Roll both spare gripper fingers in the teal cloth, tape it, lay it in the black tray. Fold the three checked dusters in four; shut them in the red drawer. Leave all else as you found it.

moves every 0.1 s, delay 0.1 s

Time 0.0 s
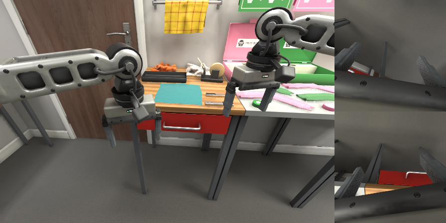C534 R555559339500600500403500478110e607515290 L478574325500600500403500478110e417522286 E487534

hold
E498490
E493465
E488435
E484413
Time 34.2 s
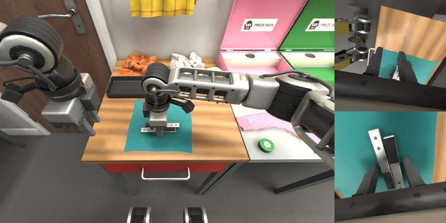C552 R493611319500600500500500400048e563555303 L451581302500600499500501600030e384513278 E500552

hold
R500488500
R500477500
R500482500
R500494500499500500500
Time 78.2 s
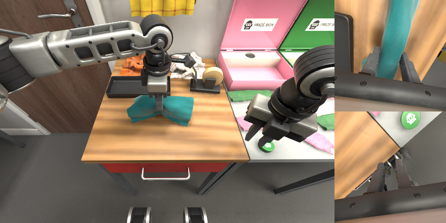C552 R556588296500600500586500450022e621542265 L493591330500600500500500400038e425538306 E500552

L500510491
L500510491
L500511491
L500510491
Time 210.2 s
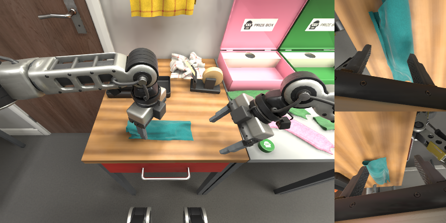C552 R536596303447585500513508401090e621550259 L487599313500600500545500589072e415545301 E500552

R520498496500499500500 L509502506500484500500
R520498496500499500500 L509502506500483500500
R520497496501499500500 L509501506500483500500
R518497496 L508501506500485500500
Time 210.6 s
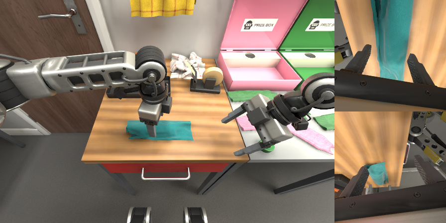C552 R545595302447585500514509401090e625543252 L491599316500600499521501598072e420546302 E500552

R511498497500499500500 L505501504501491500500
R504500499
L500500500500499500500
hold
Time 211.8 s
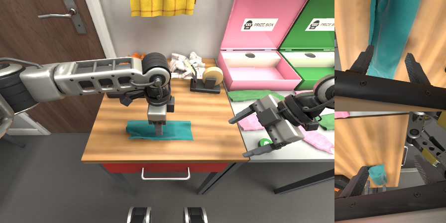C552 R549594301447585500515509402090e627539248 L493605319500600500504500600062e422548303 E500552

L500509500
L501508500
L500507500
L500505500
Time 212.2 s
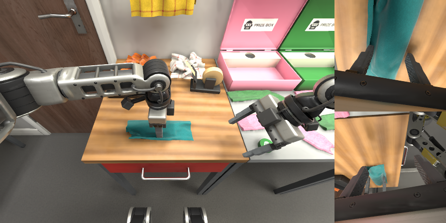C552 R549594301447585500515509402090e627539248 L493609319501600500504500600062e423550302 E500552

hold
hold
hold
L500499499500500500460
L500499498500499500460
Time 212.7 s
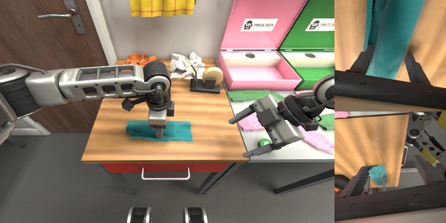C552 R549594301447585500515509402090e627539248 L493610319501600500504500600062e423551302 E500552

L500499497501499500460
L499501497500500501490
L500501499500500500490
L500500499500500500490
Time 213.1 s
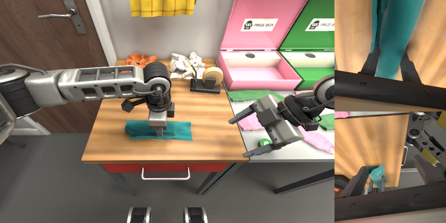C552 R549594301447585500515509402090e627539248 L493610318500600500503500600039e423551302 E500552

hold
hold
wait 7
L500496500
L500491500
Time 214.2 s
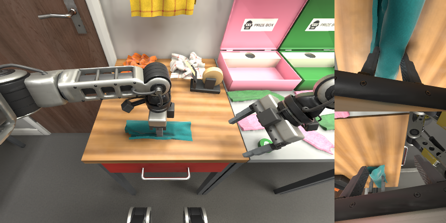C552 R549594301447585500515509402090e627539248 L493610318500600500503500600039e422551302 E500552

L500489500
L500490499
L500490499
L500490499
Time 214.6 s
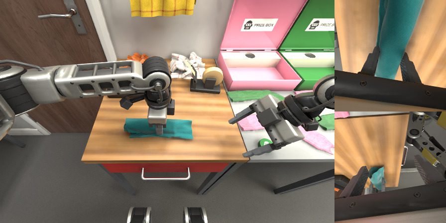C552 R549594301447585500515509402090e627539248 L493606318500600500503500600039e422549302 E500552

L500492498499506501500
L500494497499512501500
L500495496500514500500
L500495496500515500500
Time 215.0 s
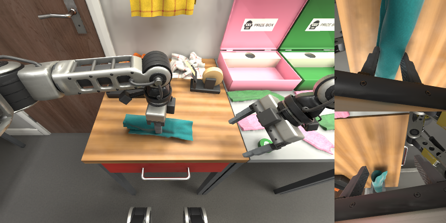C552 R549594301447585500515509402090e627539248 L493602317499600500515500599039e422547303 E500552

L500495496500515500500
L500495496500515500500
L500496496500515500500
L500496496500515500500
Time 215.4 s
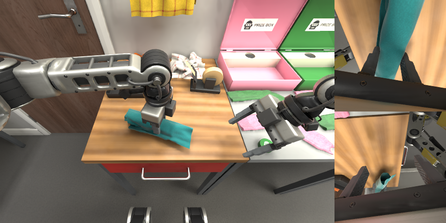C552 R549594301447585500515509402090e627539248 L493600315500600500537500593039e422546303 E500552

L500495496500514500500
L500495496500514500500
L500496496500515500500
L500496496500515500500
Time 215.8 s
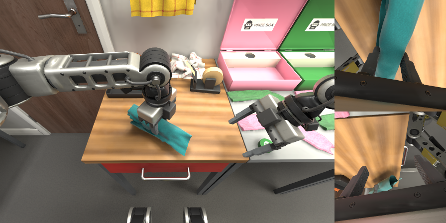C552 R549594301447585500515509402090e627539248 L493599313500600500556500583039e422544304 E500552

L500495496500515500500
L500495495500515500500
L500496495500514500500
L500496496500514500500
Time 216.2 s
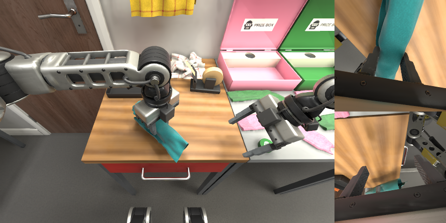C552 R549594301447585500515509402090e627539248 L493597311500600500574500568039e421543304 E500552

L500496496500515500500
L500496496500515500500
L500497496499515499500
L500497496497514499500
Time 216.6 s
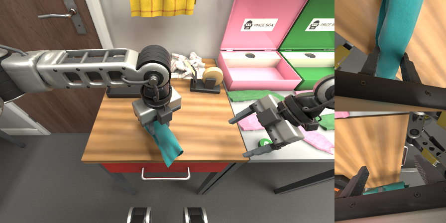C552 R549594301447585500515509402090e627539248 L493595309500600500587500550039e421542304 E500552

L501498495497514498500
L501499495497514498500
L500499495497515498500
L500498495497515498500
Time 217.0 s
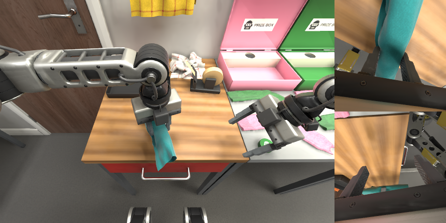C552 R549594301447585500515509402090e627539248 L493595307502600495595499530039e420541304 E500552

L501498495498514498500
L501499495498514498500
L500499496497514498500
L500498496497514498500
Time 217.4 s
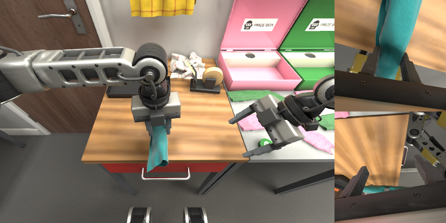C552 R549594301447585500515509402090e627539248 L493594305504600491600497508039e420542303 E500552

L500498495497515498500
L500499495497514498500
L500499497498508499500
hold
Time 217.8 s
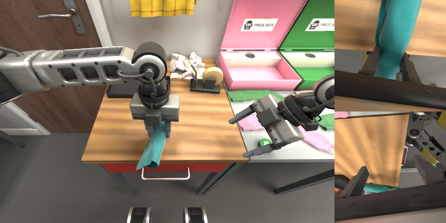C552 R549594301447585500515509402090e627539248 L493594303504599485599494488039e419542303 E500552

hold
hold
L500500499499506499500
L500499496498513498500
L500499495498515498500
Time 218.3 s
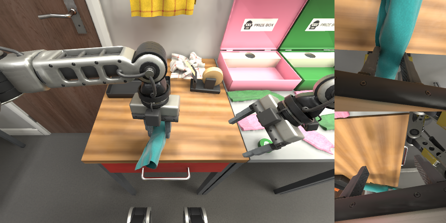C552 R549594301447585500515509402090e627539248 L493594303504599485599494484039e419542303 E500552

L500498495497515498500
L499498495497514498500
L499499495497514498500
L500499495497515498500
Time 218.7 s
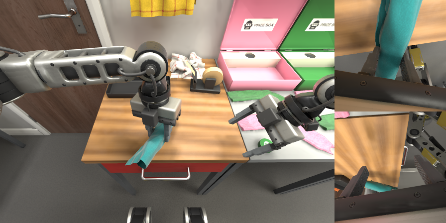C552 R549594301447585500515509402090e627539248 L493593301503598480592489463039e420542303 E500552

L500498496498515498500
L500498496498514498500
L500499495497514498500
L500500493495513496500
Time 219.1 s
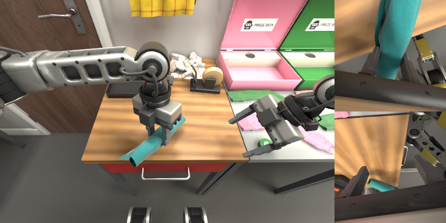C552 R549594301447585500515509402090e627539248 L493593299501597476582485444039e421543304 E500552

L500500492494512495500
L500500491494511494500
L501501491494511494500
L501501491494511494500
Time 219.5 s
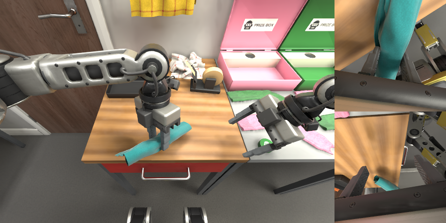C552 R549594301447585500515509402090e627539248 L493593296503595468568475432039e420545303 E500552

L500500491493511494500
L500500491493511493500
L500501491494511493500
L500501491494511494500
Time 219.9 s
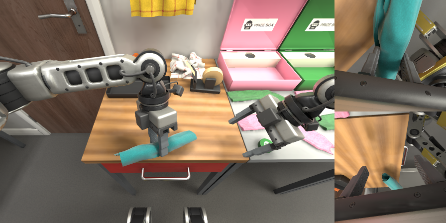C552 R549594301447585500515509402090e627539248 L493593291506590457551460424039e419548302 E500552

L500500491493511494500
L500500491493512494500
L500501491494512494500
L500501491494511494500
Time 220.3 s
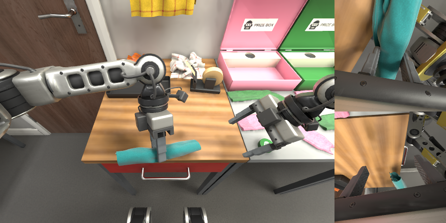C552 R549594301447585500515509402090e627539248 L493594288505585448535450421039e420551301 E500552

L500500491493511494500
L500500491493511494500
L500500491494511494500
L499501492494511494500
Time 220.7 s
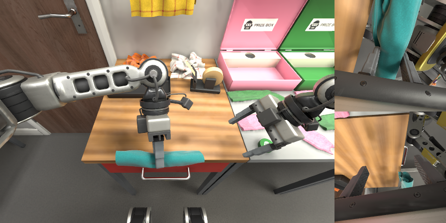C552 R549594301447585500515509402090e627539248 L493594284503579439517440422039e421554300 E500552

L499503492494511494500
L500506493495507496500
L500510494497502499500
L500512495498500500500
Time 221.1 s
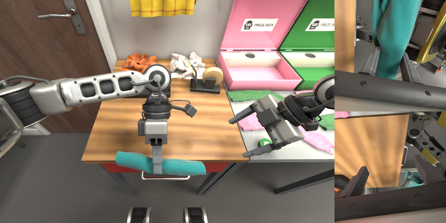C552 R549594301447585500515509402090e627539248 L493596280500574433501433426039e423557300 E500552

L500513496498500500500
L500513496497500500500
L500513496
L500508498
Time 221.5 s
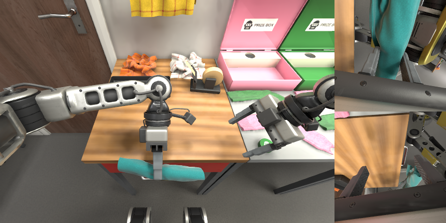C552 R549594301447585500515509402090e627539248 L493601278500571430500430429039e423560298 E500552

hold
hold
hold
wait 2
L500503497499500499500
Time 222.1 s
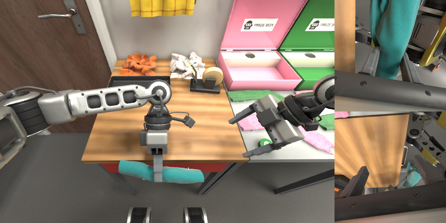C552 R549594301447585500515509402090e627539248 L493603278500571430501430429039e423561298 E500552

L500506494
L499507494
L500507496
L500507498
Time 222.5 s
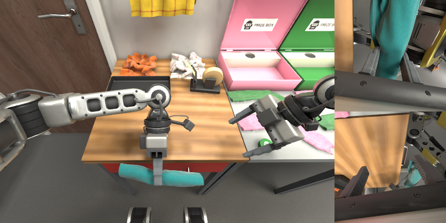C552 R549594301447585500515509402090e627539248 L493605276501570429500429430039e423563297 E500552

L500507501
L500505505
L500502508
L500499509
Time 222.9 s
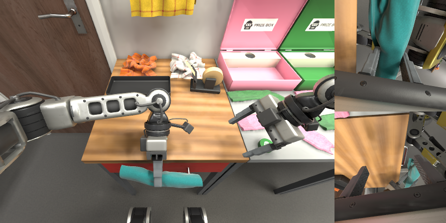C552 R549594301447585500515509402090e627539248 L493608276501570429500429430039e423564296 E500552

L500498509
L500498509
L500498509
L500497508
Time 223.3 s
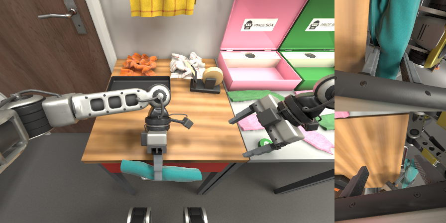C552 R549594301447585500515509402090e627539248 L493608280501570429500429430039e424563297 E500552

L500496507
L500496507
L500496506
L500496505
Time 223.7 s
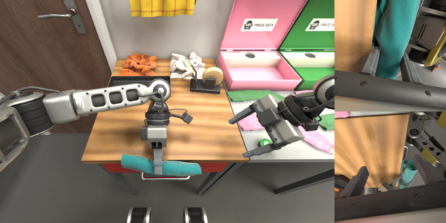C552 R549594301447585500515509402090e627539248 L493607283501570429500429430039e425561298 E500552

L500496505
L500497505
L500498505
L500499506
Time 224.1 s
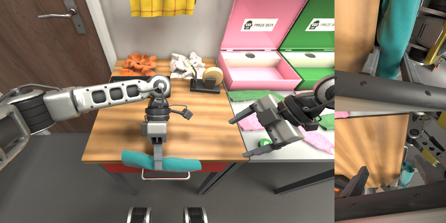C552 R549594301447585500515509402090e627539248 L493605286501570429500429430039e425560298 E500552

L500499508
L500499509
L500499508
L500500508
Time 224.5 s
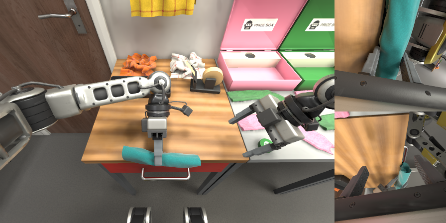C552 R549594301447585500515509402090e627539248 L493605289501570429500429430039e427560299 E500552

L500500508
L500500508
L500500508
hold
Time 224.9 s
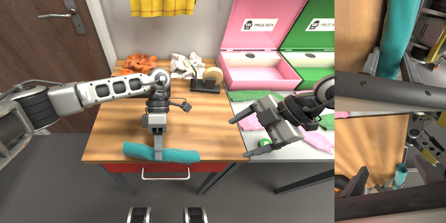C552 R549594301447585500515509402090e627539248 L493605292501570429500429430039e428559300 E500552

L500499502
hold
hold
L500501504504500500500
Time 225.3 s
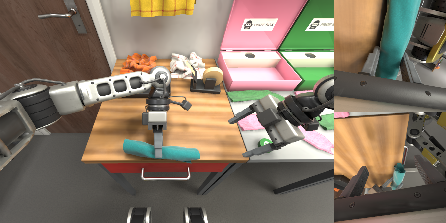C552 R549594301447585500515509402090e627539248 L493605294501570429500429430039e428559300 E500552

L500501508507500500500
L500501510509500500500
L500501511509500500500
L500501510508500500500
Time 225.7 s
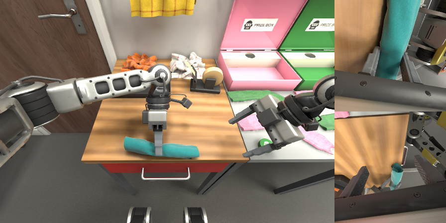C552 R549594301447585500515509402090e627539248 L493605297501578437500437422039e427556301 E500552

L500501509508500501500
L501502509509500501500
L501502509510500500500
L500502508509500499500
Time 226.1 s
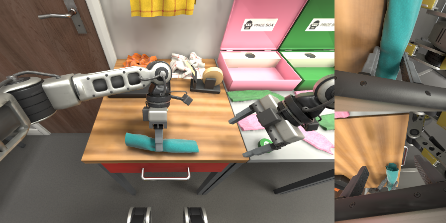C552 R549594301447585500515509402090e627539248 L493606301500585447501447415039e427554302 E500552

L499501508509500500500
L499501508509500500500
L500501508509500500500
L500501508509500500500
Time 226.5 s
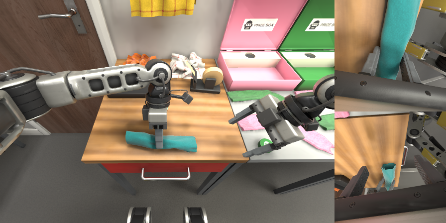C552 R549594301447585500515509402090e627539248 L493607304500591458500458409039e425553302 E500552

L501501508510500500500
L500502507510500500500
L500502507510500500500
L500501507510500500500
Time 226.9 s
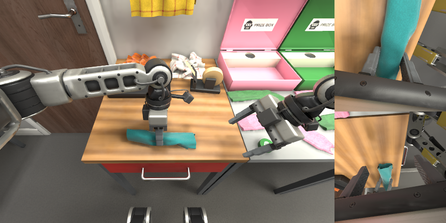C552 R549594301447585500515509402090e627539248 L493608307500596472500472404039e424551302 E500552

L500501507510500500500
L500502507511500500500
L500502507511500500500
L500501507510500500500
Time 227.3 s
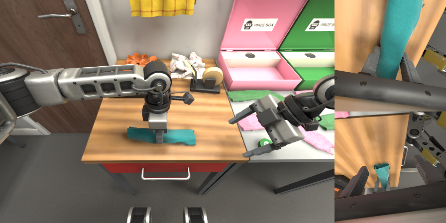C552 R549594301447585500515509402090e627539248 L493609310500599487500487401039e423550302 E500552

L500501507509500500500e497495501
L499500504506500500500e499496501
Le499499500
hold
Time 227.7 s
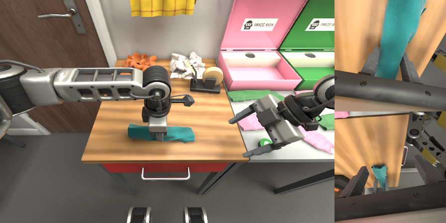C552 R549594301447585500515509402090e627539248 L493609313500600500500500400039e422549302 E500552

hold
L500501500
L501502500
L500502500
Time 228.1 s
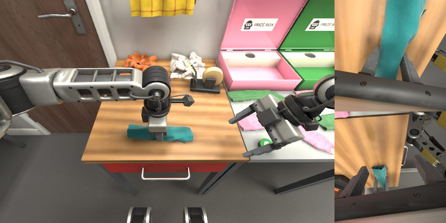C552 R549594301447585500515509402090e627539248 L493609313500600500500500400039e422549302 E500552

L500502500
hold
L500502499
L500503499
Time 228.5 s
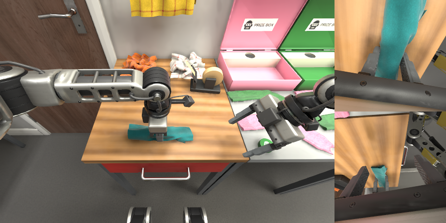C552 R549594301447585500515509402090e627539248 L493610313500600500500500400039e422549302 E500552

hold
hold
hold
hold
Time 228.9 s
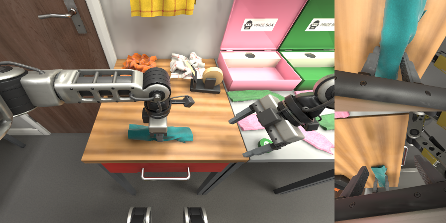C552 R549594301447585500515509402090e627539248 L493610313500600501500501400039e422549302 E500552

hold
hold
hold
hold
hold
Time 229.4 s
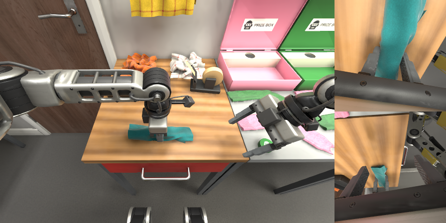C552 R549594301447585500515509402090e627539248 L493610313500600501500501400039e422549302 E500552

hold
hold
hold
hold
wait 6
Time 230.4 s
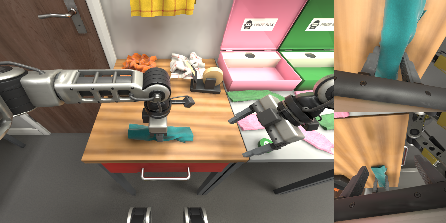C552 R549594301447585500515509402090e627539248 L493610313500600501500501400039e422549302 E500552

hold
hold
hold
hold
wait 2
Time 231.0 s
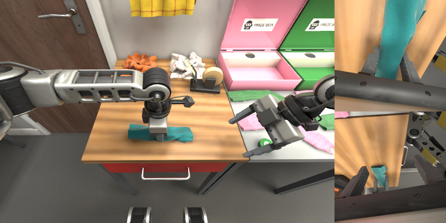C552 R549594301447585500515509402090e627539248 L493610313500600500500500400039e422549302 E500552

hold
R499498502500500501494 L499497500500500499500
R498496503499501503500 L499491501499500497500
R497496503499501505500 L500486502499500496500
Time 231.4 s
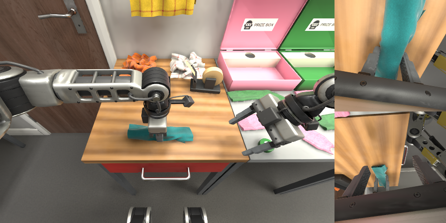C552 R549593301446584500515509402084e627539248 L493609313501600500500500400039e421549302 E500552

R496496503499501505500 L501485501500500495500
R496495504499501506500 L501486501500500491500
R494494505499501508500 L501486502500500487500
R494494505499502509500 L501486501500500486500
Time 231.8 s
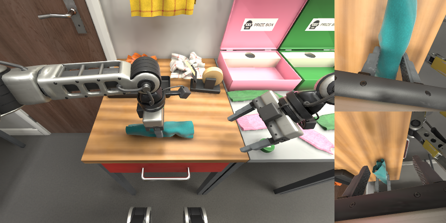C552 R547591303439579499513509401084e627540248 L493603314512599500500500400039e417548301 E500552

R494494506499502510500 L502486502500500485500
R495494506499501510500 L502486502500500485500
R494494506499501509500 L502486502500500485500
R494494505499501509500 L502486502500500486500
